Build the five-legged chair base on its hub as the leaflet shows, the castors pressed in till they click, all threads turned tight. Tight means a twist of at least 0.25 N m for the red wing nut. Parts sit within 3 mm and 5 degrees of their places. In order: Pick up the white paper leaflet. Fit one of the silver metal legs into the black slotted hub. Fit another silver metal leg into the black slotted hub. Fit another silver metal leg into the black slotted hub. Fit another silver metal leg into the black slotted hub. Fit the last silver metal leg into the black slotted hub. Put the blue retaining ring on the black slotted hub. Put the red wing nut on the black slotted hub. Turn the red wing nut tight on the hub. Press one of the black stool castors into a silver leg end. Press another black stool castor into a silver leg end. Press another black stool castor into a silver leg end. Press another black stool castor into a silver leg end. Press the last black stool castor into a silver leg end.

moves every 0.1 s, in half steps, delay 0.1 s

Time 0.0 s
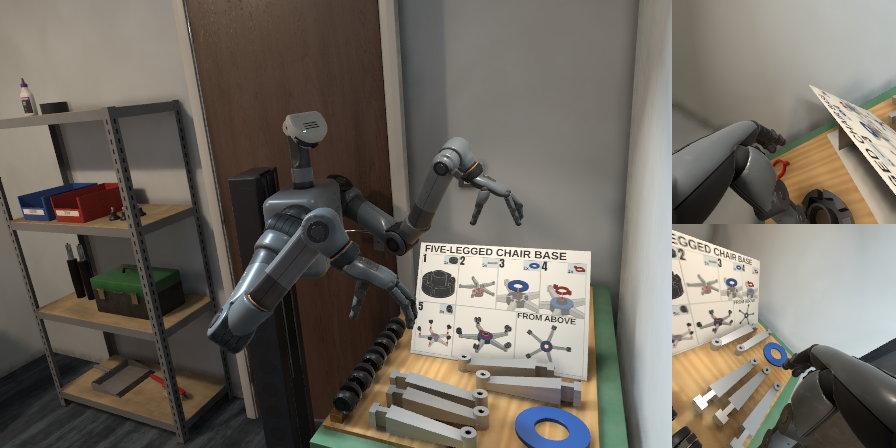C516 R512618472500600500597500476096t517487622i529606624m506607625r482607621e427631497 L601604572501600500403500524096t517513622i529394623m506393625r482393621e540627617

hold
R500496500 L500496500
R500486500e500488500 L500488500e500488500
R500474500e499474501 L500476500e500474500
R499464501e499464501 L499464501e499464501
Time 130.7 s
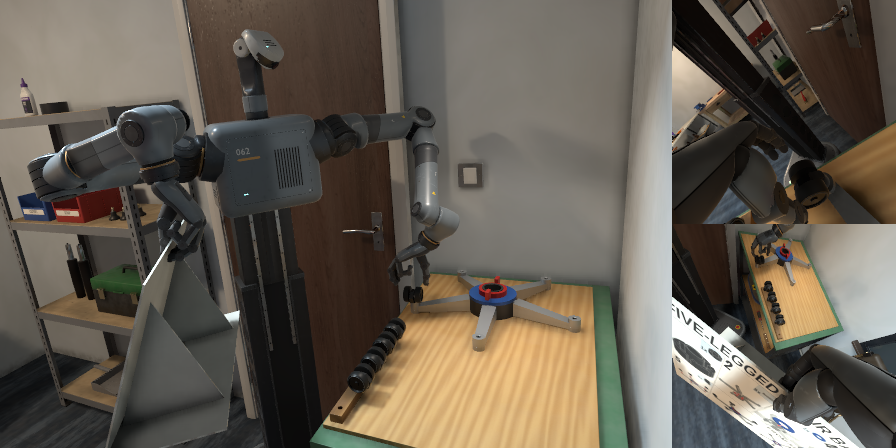C516 R418568455450586491585550515000t517540623i524553625m506553624r486543556e349535498 L541649586498600501594502467073t517498624i528409625m506409625r487460565e561539635

L459490406500460500500
L454498399500456500500
L451502396498456501500
L452504398497456499500
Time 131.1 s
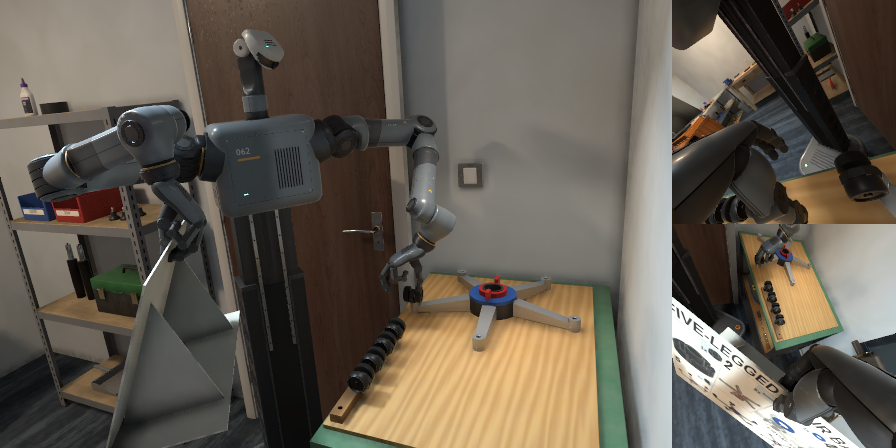C516 R418568455450586491585550515000t517540623i524553625m506553624r486543556e349535498 L532647565498600501600502497073t517498624i528409625m506409625r487460566e561552633

L451506396499456498500
L453506396500456500500
L453506396498456501500
L454506398497456499500
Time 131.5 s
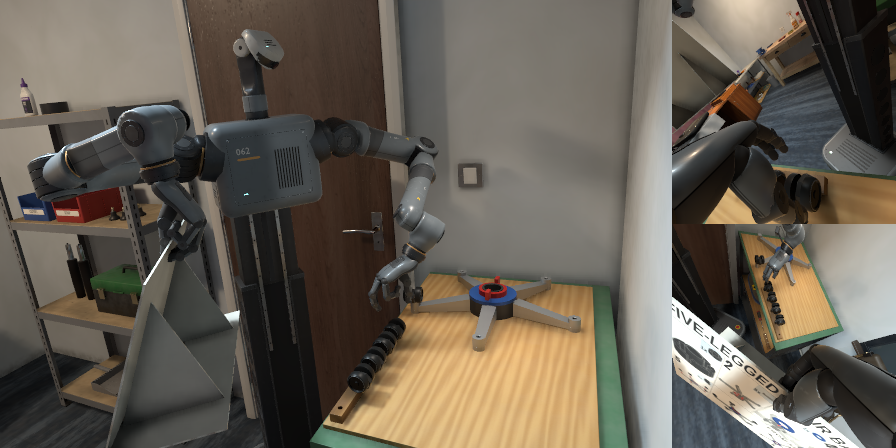C516 R418568455450586491585550515000t517540623i524553625m506553624r486543556e349535498 L521648542499600500596501529073t517498624i528409625m506409625r487460566e559568626

L452506398499456498500
L452504398500454500500
L452506398498454501500
L452506398497456499500
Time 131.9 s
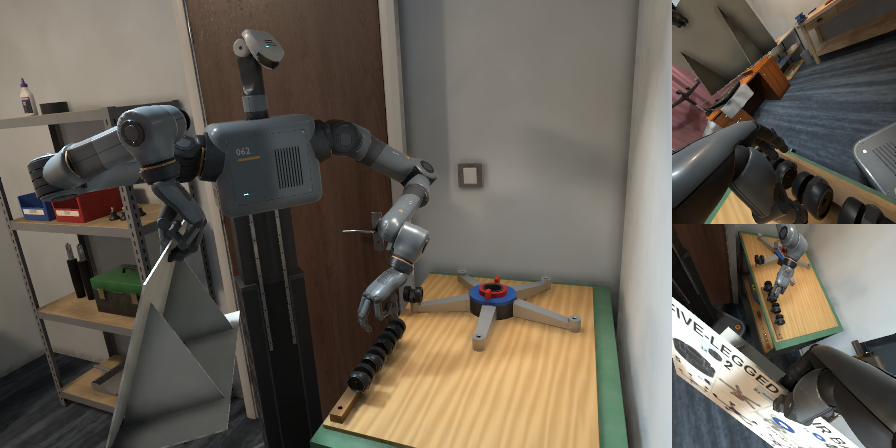C516 R418568455450586491585550515000t517540623i524553625m506553624r486543556e349535498 L511649520499600501580501559073t517498624i528409625m506409625r487460566e553585614

L456508403499460498500
L461508412499462498500
L467510429499468498500
L475512447499476498500
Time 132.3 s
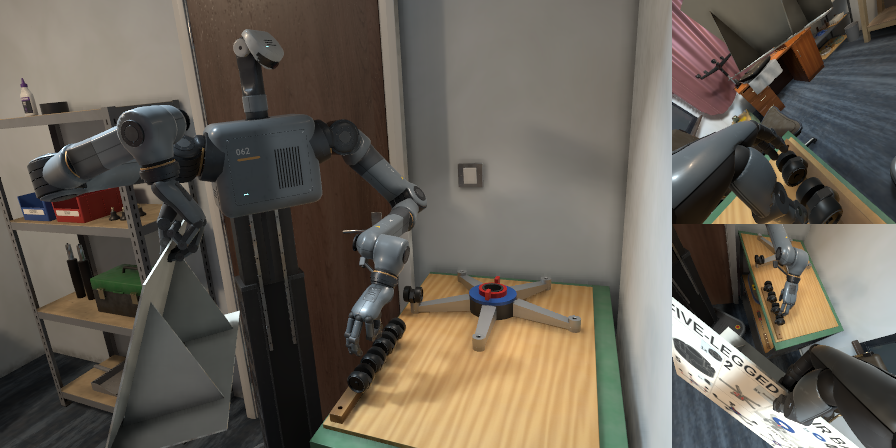C516 R418568455450586491585550515000t517540623i524553625m506553624r486543556e349535498 L501650499499600500560500580073t517498624i528409625m506409625r487460566e542598601

L484514467499484498500
L492514482499490498500
L497508492
L499502498
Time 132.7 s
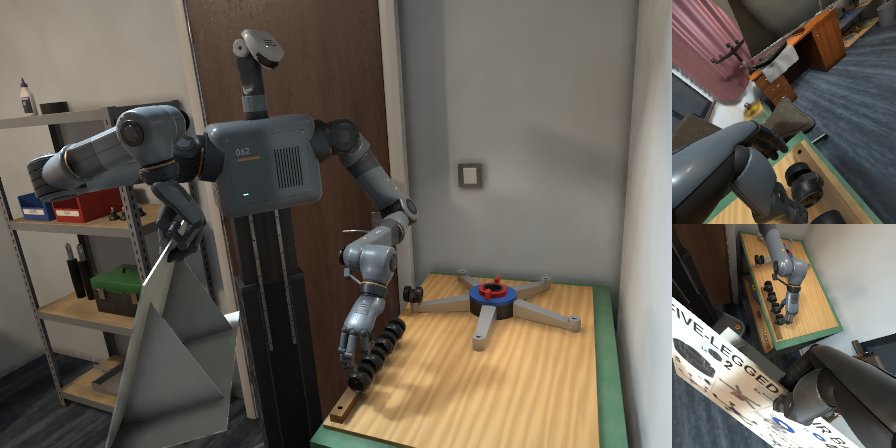C516 R418568455451586491585550515000t517540623i524553625m506553624r486543556e349535498 L498653492500600501550499586073t517498624i528409625m506409625r487460566e537601597

hold
hold
Le514492497
Le546468486
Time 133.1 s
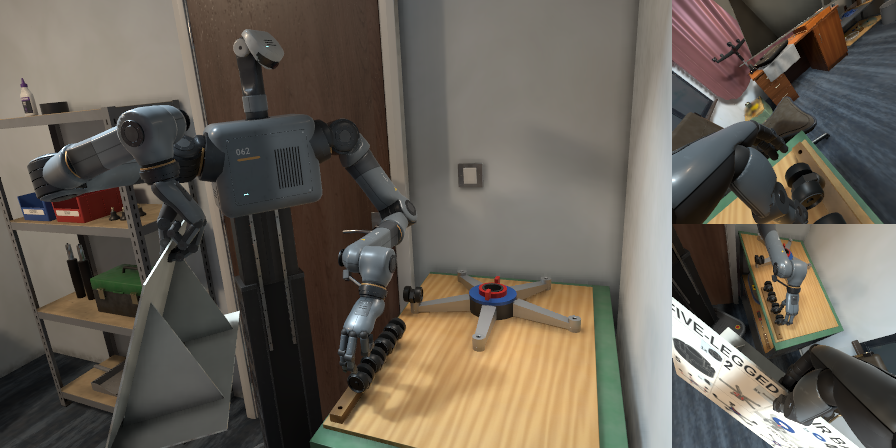C516 R418568455451586491585550515000t517540623i524553625m506553624r486543556e349535498 L498653492500600500550499586073t517498624i528409625m506409625r487460566e538601597

L500498500e567448474
Le569438467
Rt507539477m500486492 L500500500e562436464
Le553436463
